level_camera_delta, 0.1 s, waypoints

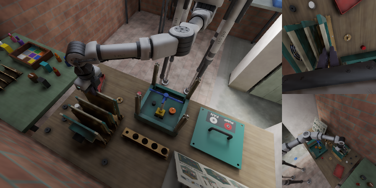R -200 540 359, 0 100 0, 44 0 90, 7. Base. Camera 748, 3 84 54, 100 -3 0

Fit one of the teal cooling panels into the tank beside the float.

R500420500499501500493 B500499500
